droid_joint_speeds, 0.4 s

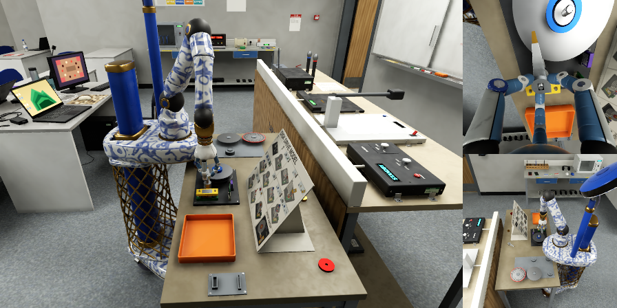R joints 15 25 -35 139 36 24 -56, 263 -222 896, 0 -1 -100, 90 -44 0, 26, tips 0 -19 146, 19 11 146, -19 11 146. Torso joints 578. Base. Camera 507 -1165 1512, -13 87 -47, 99 15 0

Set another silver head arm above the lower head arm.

[0.03, 0.02, 0.03, 0.00, 0.03, -0.02, -0.03, 0.92, 0.000, 0.000, 0.000, 0.000, 0.000, 0.000, 0.000, 0.000, 0.000, 0.000, 0.000, 0.000, 0.000]
